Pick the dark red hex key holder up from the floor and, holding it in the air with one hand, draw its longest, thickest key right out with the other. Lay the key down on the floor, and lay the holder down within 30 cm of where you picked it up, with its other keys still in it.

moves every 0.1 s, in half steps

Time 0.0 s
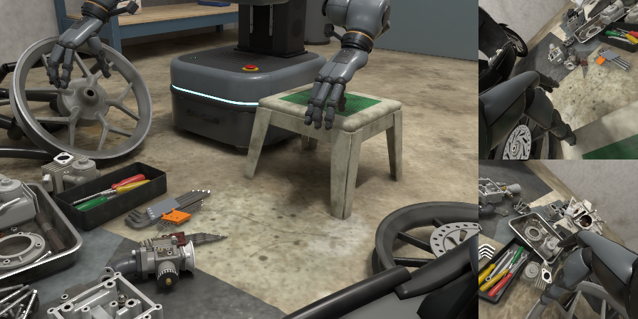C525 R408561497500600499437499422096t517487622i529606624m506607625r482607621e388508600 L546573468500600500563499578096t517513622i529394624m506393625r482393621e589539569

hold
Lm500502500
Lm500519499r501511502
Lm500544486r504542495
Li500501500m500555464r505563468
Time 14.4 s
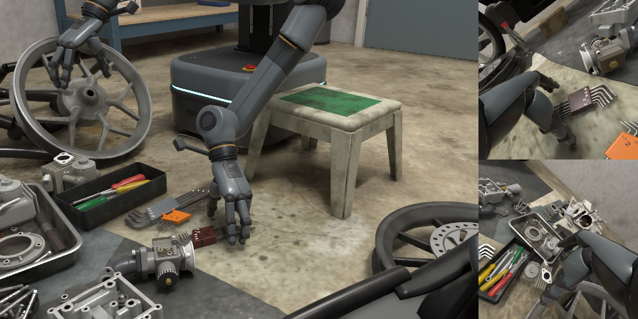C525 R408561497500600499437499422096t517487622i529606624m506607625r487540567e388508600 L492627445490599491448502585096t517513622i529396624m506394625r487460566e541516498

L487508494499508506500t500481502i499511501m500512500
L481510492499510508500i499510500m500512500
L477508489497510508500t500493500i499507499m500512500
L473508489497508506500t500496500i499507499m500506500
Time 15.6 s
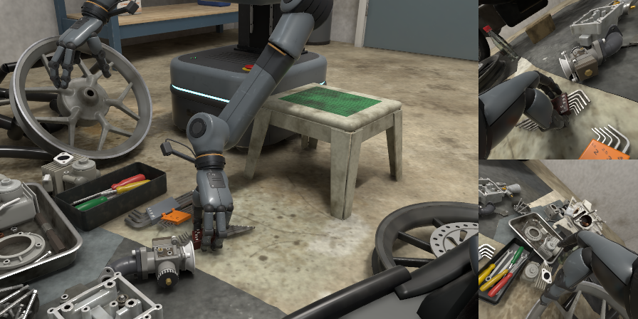C525 R408561498500600499437499422096t517487622i529606624m506607625r487540567e388508600 L481630439482598490456501590050t517483623i527416625m506415624r487460564e535521500

hold
Rt500503501i500498501m500497500 Lt500496500i500502500m500503501
R502500496500502498500t500508502i499492501m500492500 Lt500489500i499509500m500508501
R505500494503504494500t500512502i499489501m500488500 Li499511500m500512501
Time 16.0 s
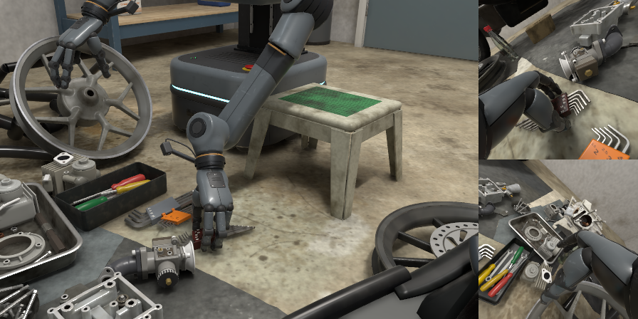C525 R408561497501600499436500423096t517490623i529603624m506604625r487540567e389508600 L481630439482598490456501590054t517487624i527418625m506416624r487460567e535521500

R507498491505508489500t500510501i499488500m500488500 L496506504t500490499i499511499m500512500
R509498489508510485500t500511500i499489500m500488500 Lt500490500i499511500m500512500
R511498487508512481500t500509500i499488500m500488500 Lt500502500i500501500
R512498485508514481500t500510500i499488500m500488500 Lt501492498i500505499m500504499r500500499
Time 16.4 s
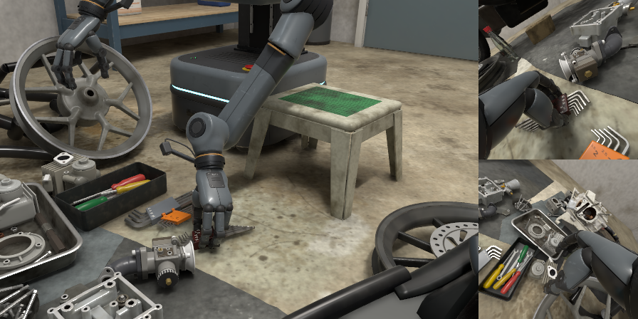C525 R410560496510599503432509427071t517503624i527589625m506590625r487540567e391508596 L481630439482598490456501590039t517480624i526426625m506424625r487460567e535521500

R512500485508512481500t500511500i499489500m500488500 Lt502480495i499511497m500506497r500500497
R512498485506512481500t500510500i499488500m500488500 Lt503471491i499516496m500510496
R512498485506514481500t500509500i499488500m500488500 Lt503473492r500500497
R512500485508514481500t500509500i499493500m500489500 L500504504t503472492i498519496m500513497r500500497
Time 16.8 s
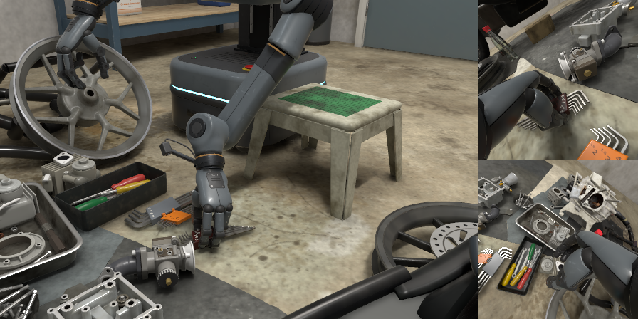C525 R414560492528596507427526436040t517516624i526572625m506573625r487540567e394509591 L481630439482598490456501590036t516478623i526426625m506426624r487460564e535521500

R512500485508512481500t500510500i499494500m500495500 L500496504r500500497e501488494
R512500485508512481500t500500499i500498500m500499500 L500484504r500500497
R511498487508514481500t500507498i499493499m500495499r500500499 L500464502t504475493i499517496m500511497r500500497
R511498489508514481500t500503500i500499500m500498500 L500448500t504477494i499515496m500509497
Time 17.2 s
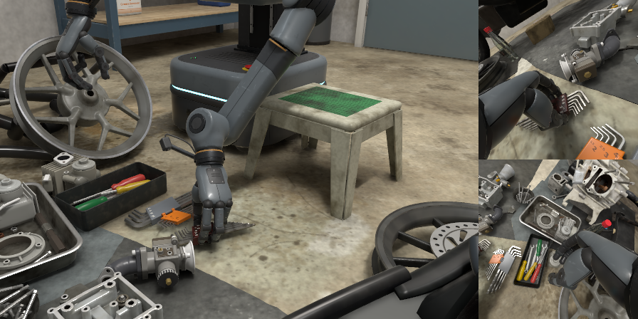C525 R417560489543590510427541446028t517522623i525566625m506567625r487540567e398509586 L481626440481598491456500590035t516478623i526427625m506426624r487459560e536517498

R513500489506512483500m500499500 L499442506500504502500t504479495i499514497r500499497
R515502492506512483500m500501500 L498446516500506504500t504476493i499516496m500510497
R515502494508514481500t500507498i500497499m500497499r500500499 L498450522497506506500t504472492i499518496m500511497e532458487
R517504496508514481500t500502500i500501500m500501500r500500501 L497452526497508506500t504471491m500512496r500499499e533464492
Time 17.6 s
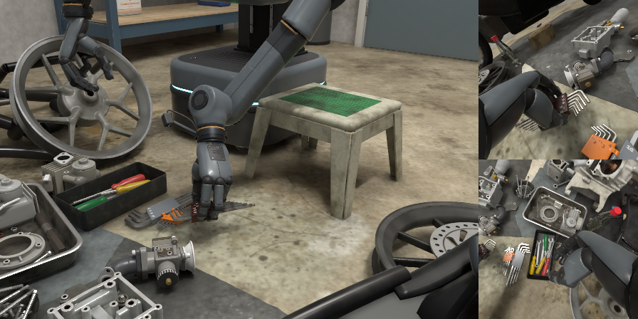C525 R420560487555583510428552454024t517526624i525566625m506566624r487540566e402510583 L480616442479597490458500591036t517479623i526427625m506427624r487459557e544509495

R518506500506512481500i500501500m500501500r500500501 L496454532497510506500e537468496
R520508504506512481500 L496456536497510508500r500499499e536470498
R520508504508514481500 L495460542497512510500e538474502
R522508504508514481500 L497464546495514511500e538478504
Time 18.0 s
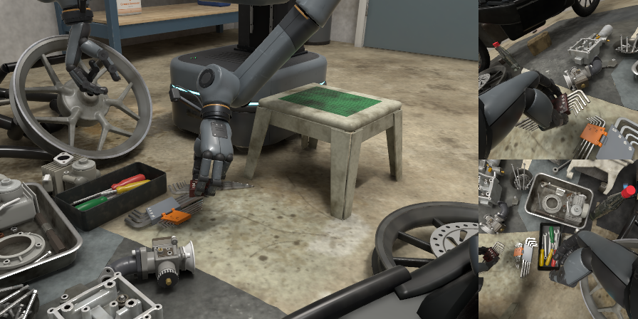C525 R425561487569572508434567466022t517528624i525566625m506566624r487540567e404512582 L479605451472595490467500594035t517478623i526427625m506427624r486457556e552502494

R521508506508514481500 L495464548495514511500
R521510508508512481500 L495464548495514511500e541488511
R523508507508512481500 L495464548495516511500e546498517
R521510506508512481500 L495464548497516512500e539492514
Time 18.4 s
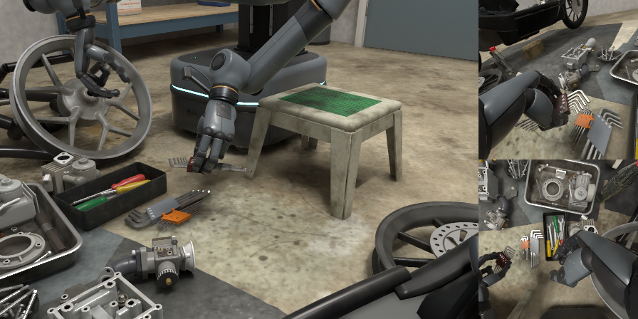C525 R430562488580560504442578477022t517528624i525566625m506566624r487540567e406515582 L478597462463592489477502597035t517478623i526427625m506427624r486457556e561500497

R521510506506512481500 L495464548497514512500e535492514
R521510506506514481500 L495464548495514511500e540498519
R526510505508512483500 L497464548495514511500e534492516
R530510505508512483500 L495464548494514513500
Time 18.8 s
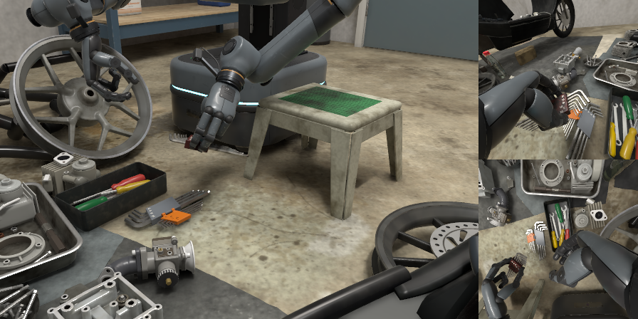C525 R436564489588548499452587487022t517528624i525566625m506566624r487540567e408519583 L477589473454588490488504599035t517478623i526426625m506427624r486457556e569498500

R532512506506510485500 L493464547494516513500
R534514504506508487500 L495466548495516511500
R538514502503506490500 L495468544495512509500
R538516500500504496500 L496474538497510508500
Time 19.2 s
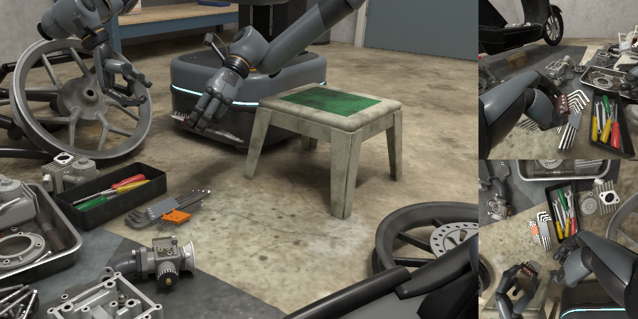C525 R443567490592539495461592493022t517528624i525566625m506566624r487540567e411523584 L475581483445583492498508600035t517478623i526427625m506427624r486457556e574495502

R530512499500502498500 L497480526497508508500
R520508500 L498488514500506504500
R510504501 L499496506
L500498502
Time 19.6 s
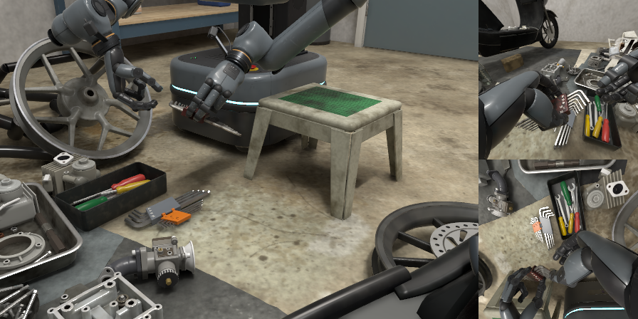C525 R448569490592538494462592494022t517528624i525566625m506566624r487540567e413525584 L474578487442581494502509600035t517478623i526426625m506427624r486457556e576494503

R500500500
hold
hold
R508502497
R519504496502498500500
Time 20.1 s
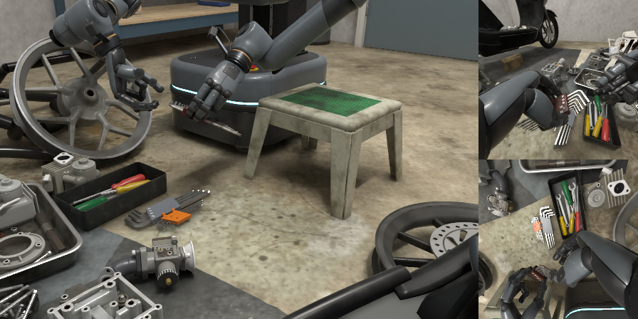C525 R450570489592538495462592494022t517528624i525566625m506566624r487540567e413525584 L474578487442582494502509600035t517478623i526426625m506427624r486457556e576494503

R525508497
R529510495502500502500
R528510497
R526508499
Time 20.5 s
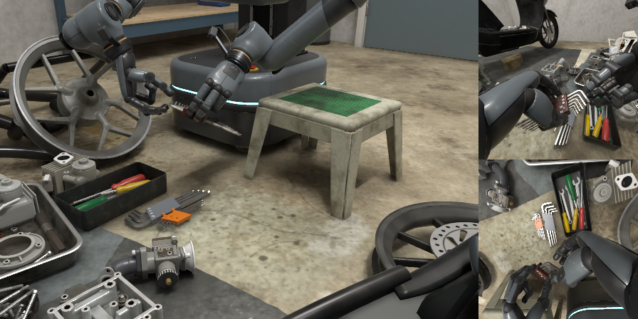C525 R456572489592539496461592495022t517528624i525566625m506566624r487540567e416525582 L474578487442582494502509600035t517478623i526426625m506427624r486457556e576494503

R518506498
R510504499
hold
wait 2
Rt500506500i500495500m500496500
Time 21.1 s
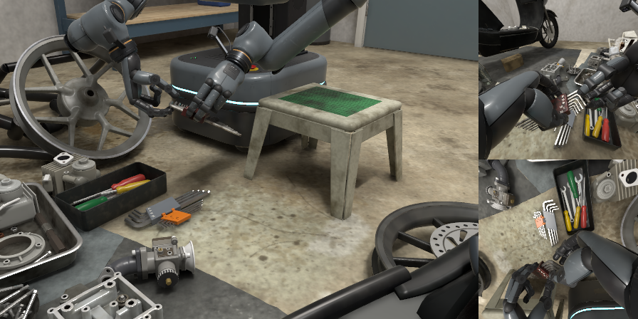C525 R458572488592539496461592495022t517528624i525566625m506566624r487540567e417525581 L474578487442582494502509600035t517478623i526426625m506427624r486457556e576494503

hold
Ri500495500m500496500 Li498519495m500511497
Rt500505500i500495500m500495500
Rt500505500i500495500
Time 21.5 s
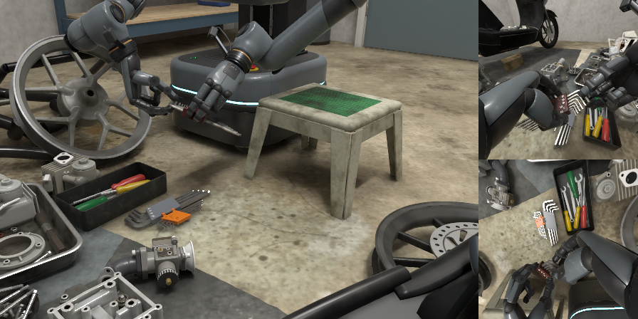C525 R458572489592539496461592495011t517534624i525561625m506561624r487540567e417525581 L474578487442582494502509600035t517478623i526427625m506426624r486457556e576494503

Rt500505500i500495500m500495500
Rt500505500i499494500m500495500
Rt500501500i499494500m500495500
Rt501507498i500497499m500498499r500500499
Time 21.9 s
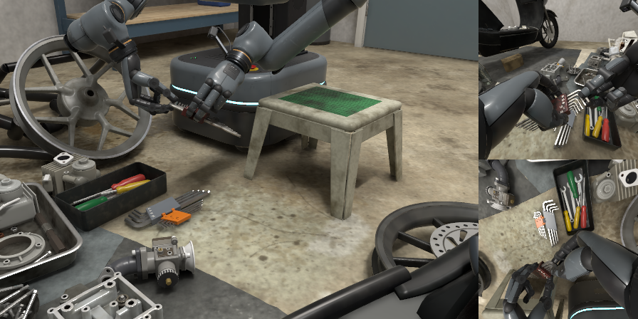C525 R458572489592539496461592495003t517537625i524556626m506557625r487540567e417525581 L474578487442582494502509600035t517478623i526427625m506426624r486457556e576494503

Rt502519492i499493496m500494496r500500497
Rt504529486i499488493m500490493
Rt504529486i499486493m500488493r500500497
Ri499485494m500487494r500500497
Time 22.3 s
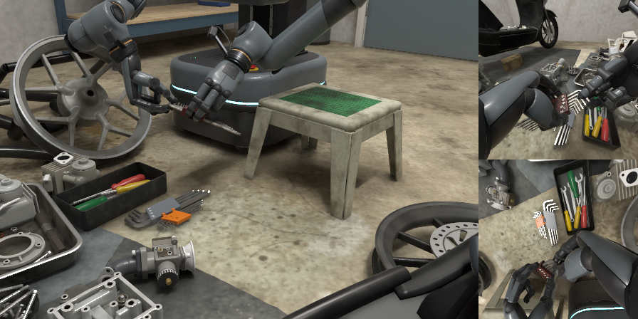C525 R458573488592539496461592495000t517541623i524555624m506556623r487540564e417525581 L474578487442581494502509600035t517478623i526427625m506427624r486457556e576494503

Rt504525488m500488494r500500497
Rr500500497
Rt504526488r500500497
hold
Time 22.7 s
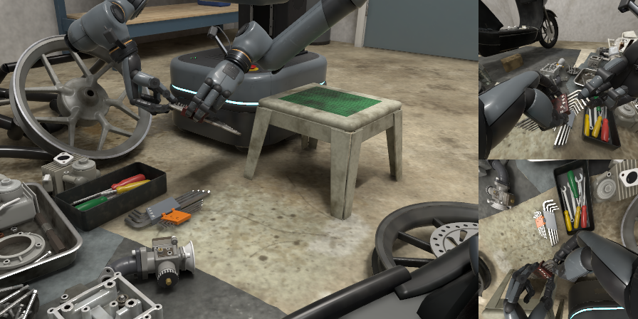C525 R458573488592539496461592495000t517541623i524555624m506556623r487540560e417525581 L474578487442581494502509600035t517478623i526427625m506427624r486457556e576494503

Rr500501497
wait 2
Rr500501499
hold
R494498499500500498500
R490498501500500496500 L502500498498500498500
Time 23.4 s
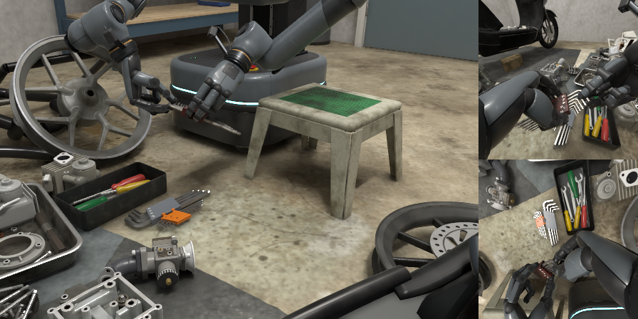C525 R458573488592539496461592495000t517541623i524555624m506556623r487542557e417525581 L474578487442581494502509600035t517478623i526427625m506427624r486457556e576494503

R480494502500500496500 L502500498498500496500
R466490502500500496500
R456488501500500496500 L506500499501498494500
R452488501500500496500
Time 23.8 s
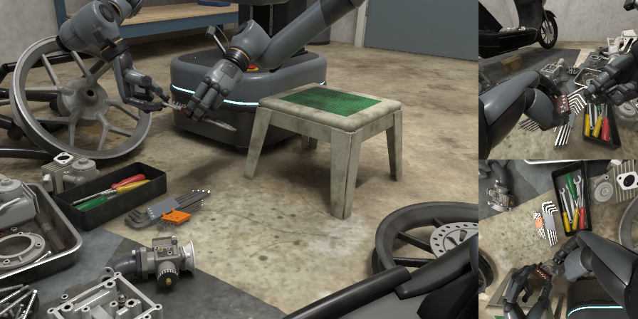C525 R453571489593536496464593495000t517541623i524555625m506556624r487542557e416524582 L474577487444583494503509600035t518479623i526427625m506427624r486457556e575494503

R449488502501500494500 L506502499499500494500
R447488502 L506502499499500494500
R447488502498500496500 L506502499501498494500t502472492m500510497
R447488502498500496500 L508502499501498494500
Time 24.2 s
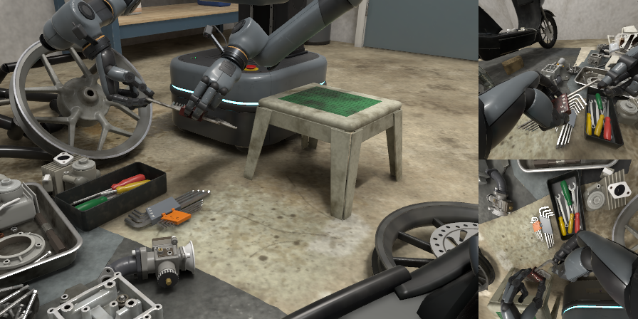C525 R444569489595532496467594494000t517541623i524555625m506556624r487542557e413522582 L473577487447585494504509599035t518479623i526427625m506427624r486457556e574494502

R449492502500502496500 L508502499501498494500
R454492501500502496500 L508502497501498494500
R462494502500500496500
R478494502t504521489m500492496r500501500 L500498500
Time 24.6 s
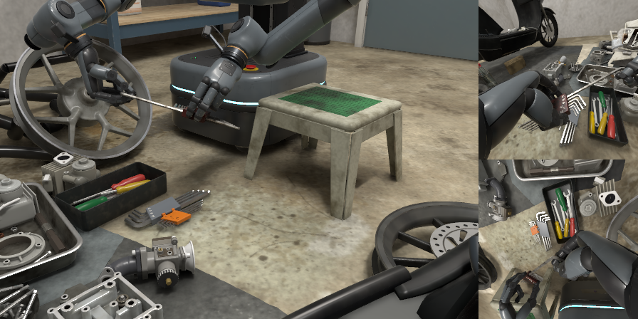C525 R435567489595529496470595495000t516547621i524553624m506552622r487542557e411519581 L475578487450587494503509600035t517479623i526427625m506427624r486457556e574493502

R490498501
R496498500
hold
hold
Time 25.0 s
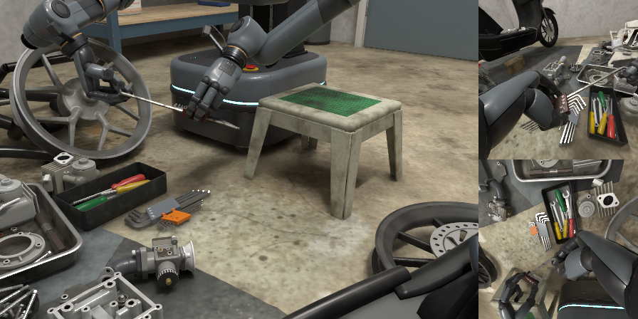C525 R433567490596529496471595495000t516547621i524553624m506552622r486543557e411519581 L474578487450587494503509600035t517479623i526427625m506427624r486457556e574493502

hold
Rt504517491i499489495m500494497
Rt502504498i500498498m500501500r500498504
Rt501487502i501509500m500510502r500497507
Rt501482503i501510501m500513503r500499506
Rt500483503i501509501r500500506
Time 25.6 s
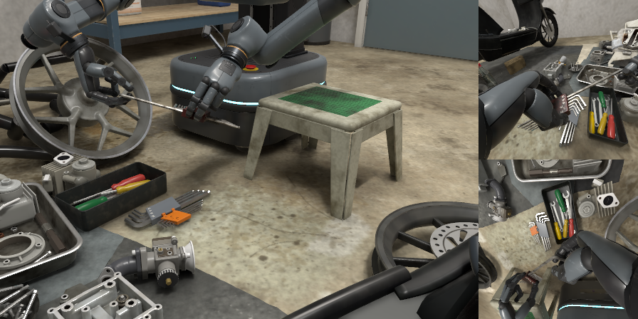C525 R433567489596529496471595495005t517538622i525560624m506560624r487540563e411519581 L474578487450587494503509600035t517479623i526427625m506427624r486457556e574493502

Rr500500504
hold
hold
hold
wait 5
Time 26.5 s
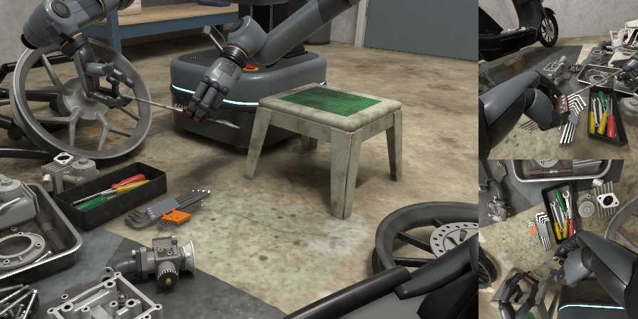C525 R433567490596529496471595495020t517529624i525565625m506565625r487540566e411519581 L474578487450587494503509600035t517479623i526427625m506427624r486457556e574493502

R498500500
R494498499
R486494500
R476492501
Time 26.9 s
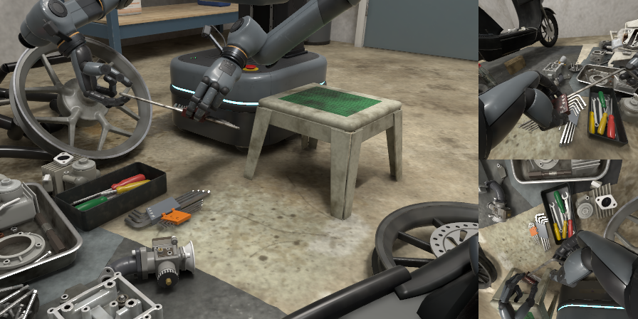C525 R432566489596529496471595495020t517529624i525565625m506565625r487540566e411518580 L474578487450587494503509600035t517479623i526427625m506427624r486457556e574493502

R468490502
R462488502
R470482503500496504500 L502500500498502500500
R486476502499486512500 L502504500498506498500
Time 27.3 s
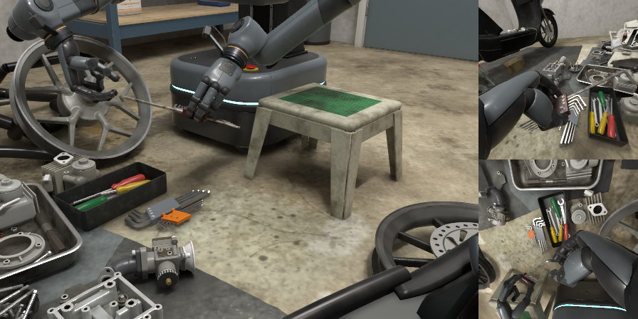C525 R425563490595530497470595494020t517529624i525565625m506565625r487540566e409514579 L474578487451587494504510599035t517479623i526427625m506427624r486457556e574493502

R503478506496478518500 L502508502500512496500
R519482514494474519500e493504507 L504512502499520494500
R528492523494472521500 L506516501499526494500
R529502525494474519500 L506518501499528494500
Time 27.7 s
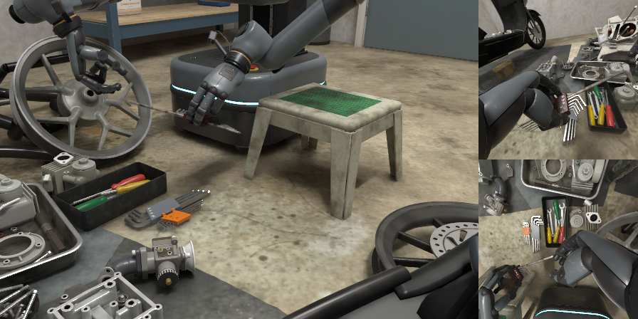C525 R429560494587546515456588482020t517529624i525565625m506565625r487540566e407514580 L476582487454589501521510597035t517479623i526427625m506427624r486457556e575492503

R531510526494476519500 L506520503499528492500
R538516524496476520500 L506520503499530492500e498486498
R542522519496476522500 L506518503499530492500e496490498
R545528515496476522500 L506516501499528492500
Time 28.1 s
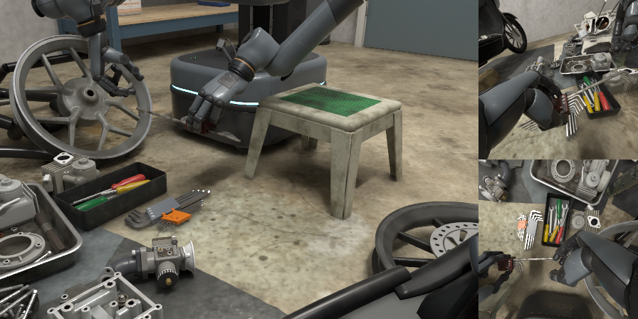C525 R435564499577559526448581472020t517529624i525565625m506565625r487540566e406517583 L477586488461592508540509591035t517479623i526427625m506427624r486457556e576490503

R547534511498476522500 L506518503499528492500
R549540508498476522500 L506518503499528494500
R550546502500476522500 L506518503499528494500
R551550498500478522500 L504518502499528492500
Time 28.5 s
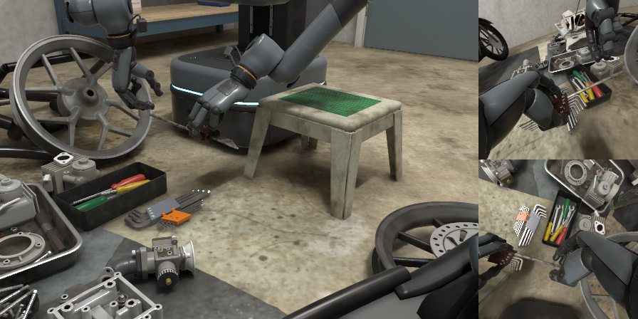C525 R446574501560570538442571460020t517529624i525565625m506565625r487540566e411518580 L478590489469594515559507580035t517479623i526427625m506427624r486457556e576490503

R549548493500480520500 L504518502499528492500
R543542493500482518500 L504516502499524494500
R531530491500486516500 L504512502498518496500
R521520494501490510500 L502506500498512496500
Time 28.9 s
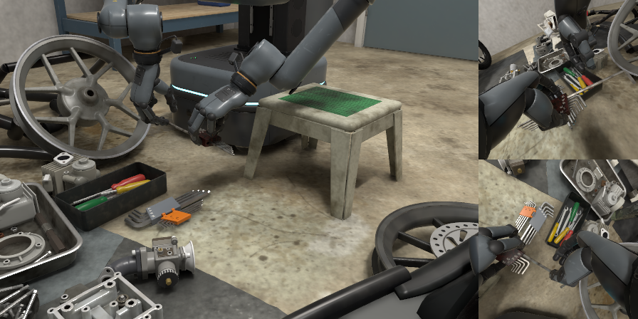C525 R454584500544577546438563453020t517529624i525565625m506565625r487540566e420517573 L480594490477595519573504568035t517479623i526427625m506427624r486457556e575491502

R510510497 L500502500500506498500
R504502498500498502500
hold
hold
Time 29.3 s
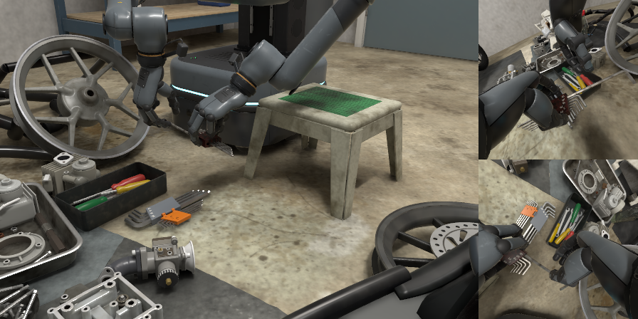C525 R456585499540578547438561451020t517529624i525565625m506565625r487540566e422516572 L480595490478596520575504566035t517479623i526427625m506427624r486457556e575491502

hold
R504508504496502498500 Lt504473492m500509498
R507516509494502497500
R511522513492502495500
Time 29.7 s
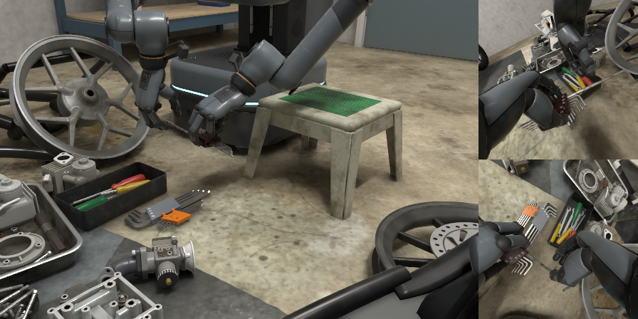C525 R457587500542579545438561450020t517529624i525565625m506565625r487540566e421518574 L480595490478596520575504566035t517479623i526427625m506427625r486457556e575491502

R512526515492502495500
R512526515494502497500e496526522
R511522513496502498500
R509516509
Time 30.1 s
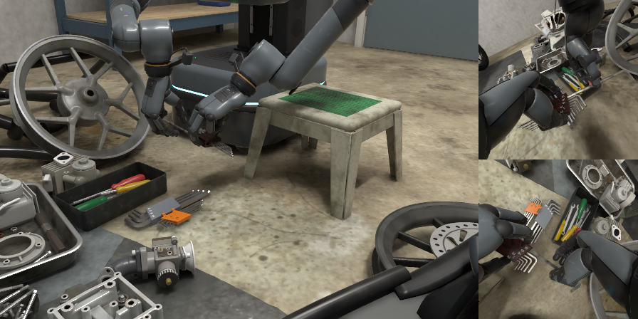C525 R459592503545580541439560449020t517529624i525565625m506565625r487540566e420523578 L480594490478596520575504566035t517479623i526427625m506427625r486457556e575491502

R506510505
hold
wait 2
Rt500506500i500495500m500494500
hold
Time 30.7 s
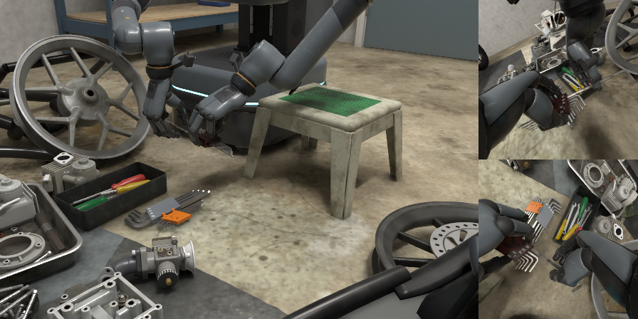C525 R460594504545580541439561449018t517529624i525564625m506564625r487540566e420524578 L480595490478596520575504566035t517479623i526427625m506427625r486457556e575491502

Rt500506500i499495500m500494500
Rt500506500i499494500m500494500
Rt500505500i499494500m500494500
Rt500505500i499494500m500494500
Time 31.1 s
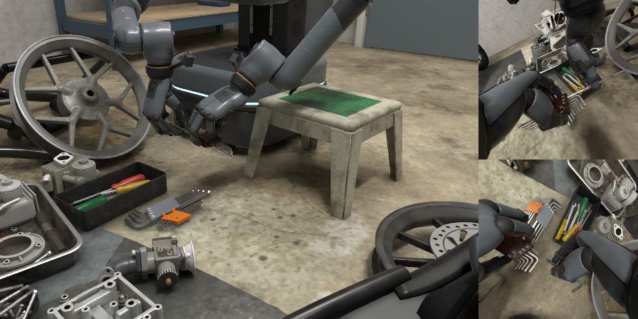C525 R460594504545580541439561449004t516536624i524557625m506557626r487540566e420524578 L480595490478596520575504566036t517479623i526427625m506427625r486457556e575491502

Rt500502499i500498499m500498499
R500500502t501507497i500497498m500497497r500500499
Rt501511496i500496498m500495497r500500497
Rt502513496i500495498m500494497
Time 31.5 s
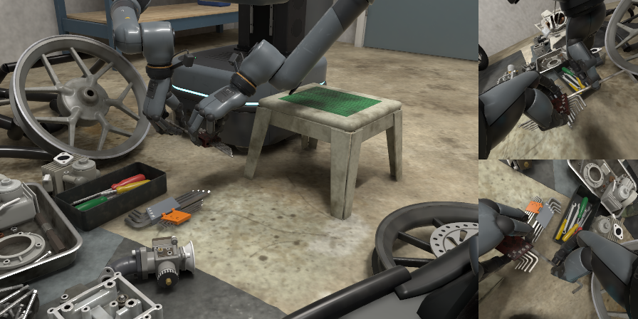C525 R460594504545580541439561449003t517537624i524556625m506556625r487540566e420524579 L480595490478596520575504566035t516479623i526427625m506426625r486457556e575491502

Rt501511496r500500497
Rr500500497
hold
Rr500500497
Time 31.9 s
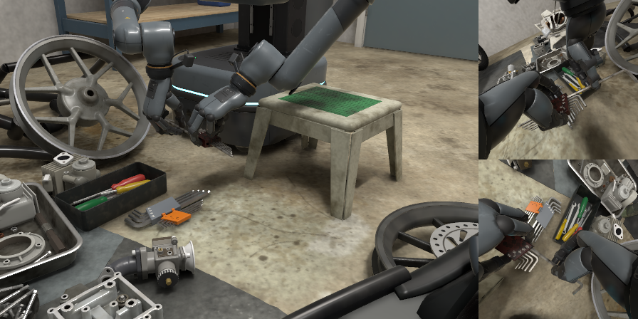C525 R460594504545580541439561449002t517538623i524556625m506556625r487540562e420524579 L480595490478596520575504566035t516479623i526427625m506426625r486457556e574491502

Lt505474493
Rt501510497r500501497
hold
hold
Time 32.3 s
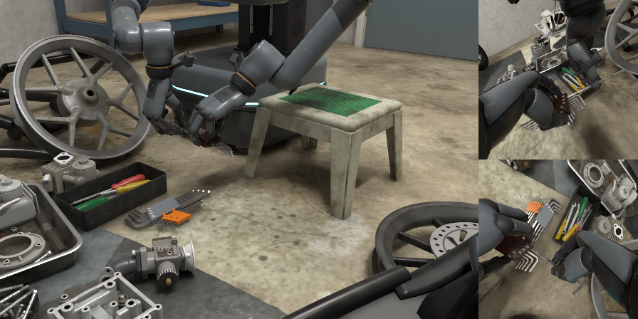C525 R460594504545580541439561449002t516538623i524556624m506556625r487541558e420524579 L480595490478596520575504566036t517479623i526427625m506427625r486457556e574491502

R496500504r500501498
R493500509
R486500517
R481498522
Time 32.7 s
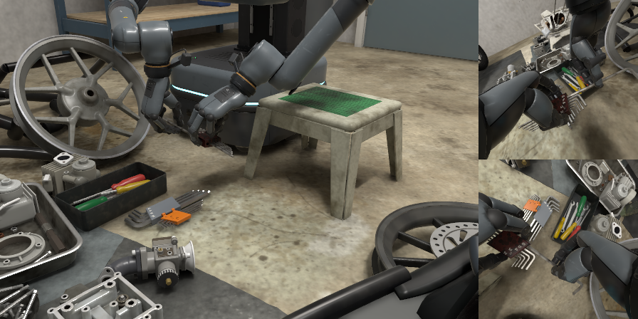C525 R458593506545580541439560449002t516538623i524556624m506556625r486542556e417524580 L479595490478596520575504566036t518479624i526427625m506427625r486457556e574491502

R477500526
R477500526
R477498526
R477498526
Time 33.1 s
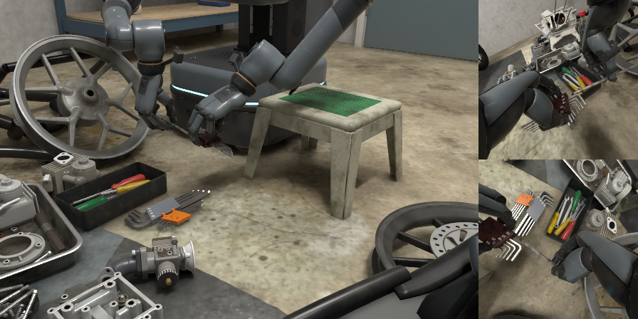C525 R453593512545580541439560448001t516538623i524556625m506555625r486542556e411526586 L480594490478596520575504566036t518479624i526427625m506427625r486457556e575491502

R479500524
R484500518
R489498513
R493498509
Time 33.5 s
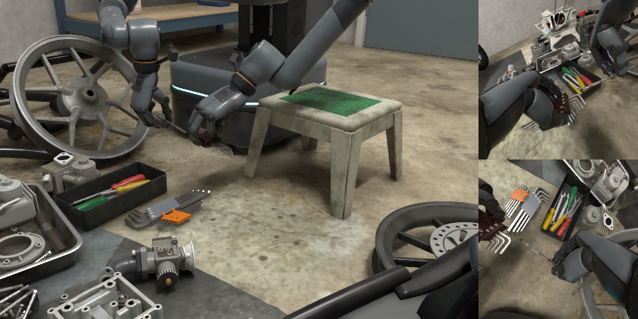C525 R449593516545580541439560449001t516538623i524556625m506555625r486542556e407526590 L480594490478596520575504566036t518479624i526427625m506427625r486457556e575491502

hold
hold
hold
R508510505498500504500 L504502486
R517522512493500507500e505516513 L507508471500496498500
